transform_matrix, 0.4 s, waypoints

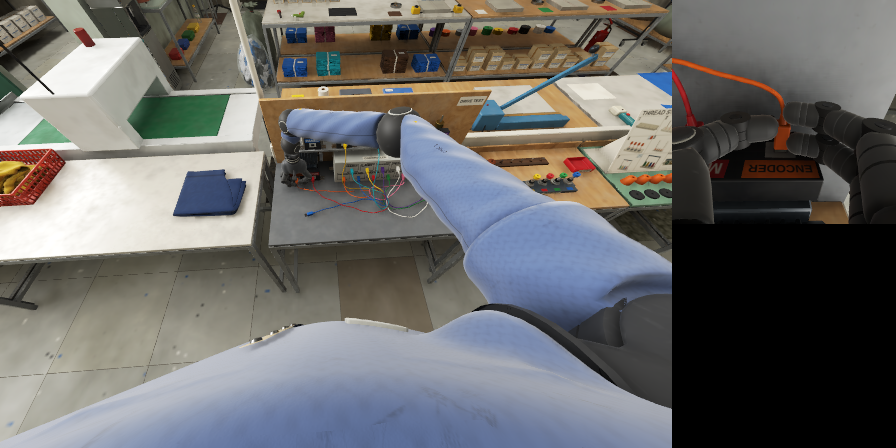R 898 142 22, 12 6 -99, -1 100 6, 5, tips 0 -16 159, 15 8 160, -15 13 159. Base. Camera 126 -7 879, 52 -3 -85, -6 -100 0
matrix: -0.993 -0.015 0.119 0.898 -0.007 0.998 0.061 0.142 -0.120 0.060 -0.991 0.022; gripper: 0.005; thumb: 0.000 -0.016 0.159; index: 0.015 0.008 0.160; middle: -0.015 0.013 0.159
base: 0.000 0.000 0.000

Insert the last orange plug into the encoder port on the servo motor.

matrix: -0.992 -0.016 0.122 0.909 -0.008 0.998 0.061 0.142 -0.122 0.059 -0.991 0.023; gripper: 0.000; thumb: 0.000 0.005 0.144; index: 0.015 -0.008 0.149; middle: -0.015 -0.004 0.150
